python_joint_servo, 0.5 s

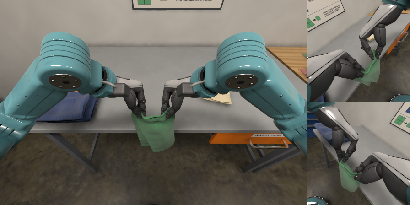R joints 70 28 -50 132 62 -100 70, 396 -38 998, -24 24 -94, 93 34 -15, 0, tips 12 42 124, 22 52 126, 5 60 122. L joints 69 28 -48 132 62 -101 70, 396 40 998, -23 -24 -94, -93 34 14, 0, tips 13 -43 125, 22 -53 126, 4 -61 122. Torso joints 255. Base. Head 0 49. Camera 168 0 1306, 66 0 -75, 0 -100 0
right.servo_j([1.228, 0.492, -0.865, 2.297, 1.083, -1.745, 1.228])
right.gripper.move(0.000)
right.move_thumb(0.012, 0.042, 0.124)
right.move_index(0.022, 0.052, 0.126)
right.move_middle(0.005, 0.060, 0.122)
left.servo_j([1.213, 0.487, -0.846, 2.302, 1.076, -1.762, 1.215])
left.gripper.move(0.000)
left.move_thumb(0.013, -0.043, 0.125)
left.move_index(0.022, -0.053, 0.126)
left.move_middle(0.004, -0.061, 0.122)
torso.move(0.255)
base.move(0.000, 0.000, 0.000)
head.move(0.001, 0.850)

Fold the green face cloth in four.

right.servo_j([1.131, 0.531, -0.916, 2.238, 0.963, -1.632, 1.146])
right.move_thumb(0.020, 0.079, 0.102)
right.move_index(0.017, 0.021, 0.109)
right.move_middle(0.005, 0.056, 0.121)
left.servo_j([1.127, 0.531, -0.911, 2.237, 0.965, -1.637, 1.137])
left.move_thumb(0.021, -0.083, 0.102)
left.move_index(0.017, -0.021, 0.109)
left.move_middle(0.005, -0.056, 0.121)
